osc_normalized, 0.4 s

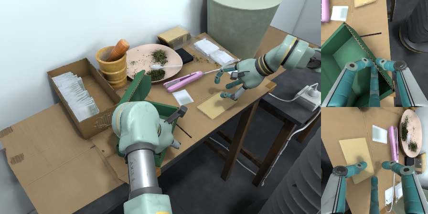R 523 -18 63, 59 21 -78, 66 -69 31, 41, tips 0 -29 147, 25 14 146, -24 14 146. L 494 271 41, 16 -46 -87, -93 -36 2, 1, tips 0 11 145, 7 -5 145, -6 -3 144. Base. Camera 179 539 619, 54 -43 -72, -64 -77 -2

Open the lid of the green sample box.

[0.000, 0.000, 0.000, 0.000, 0.000, 0.000, 0.43, 0.000, 0.000, 0.000, 0.000, 0.000, 0.000, 0.000, 0.000, 0.000, 0.000, 0.000, 0.000, 0.000, 0.000, 0.000, 1.00, 0.000, 0.000, 0.000, 0.000, 0.000, 0.000, 0.000, 0.000, 0.000, 0.000, 0.000, 0.000]
